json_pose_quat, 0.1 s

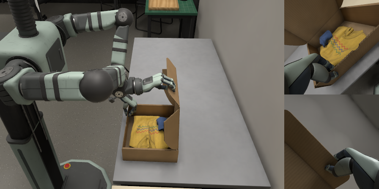R 579 -45 1144, 85 10 -52, 53 -1 85, 0, tips 13 33 104, 18 44 105, 5 43 105, -11 44 102. L 386 107 845, -18 -11 -98, -98 -2 19, 0, tips 12 -32 104, 16 -43 105, 3 -44 105, -11 -44 102. Base. Camera 505 -791 1702, -4 78 -63, 100 5 0
{"right": {"position": [0.579, -0.045, 1.144], "rotation": [0.312, 0.603, 0.631, 0.374], "gripper": 0.000, "thumb": [0.013, 0.033, 0.104], "index": [0.018, 0.044, 0.105], "middle": [0.005, 0.043, 0.105], "ring": [-0.011, 0.044, 0.102]}, "left": {"position": [0.386, 0.107, 0.845], "rotation": [0.102, 0.715, -0.691, -0.029], "gripper": 0.000, "thumb": [0.012, -0.032, 0.104], "index": [0.016, -0.043, 0.105], "middle": [0.003, -0.044, 0.105], "ring": [-0.011, -0.044, 0.102]}, "base": [0.000, 0.000, 0.000]}

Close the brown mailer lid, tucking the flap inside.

{"right": {"position": [0.580, -0.046, 1.145], "rotation": [0.318, 0.602, 0.627, 0.378], "thumb": [0.017, 0.065, 0.086], "index": [0.016, 0.026, 0.097], "middle": [0.004, 0.034, 0.100], "ring": [-0.010, 0.037, 0.098]}, "left": {"position": [0.386, 0.108, 0.845], "rotation": [0.102, 0.716, -0.690, -0.029], "gripper": 0.001, "thumb": [0.014, -0.053, 0.095], "index": [0.017, -0.032, 0.101], "middle": [0.003, -0.041, 0.104], "ring": [-0.010, -0.039, 0.100]}}
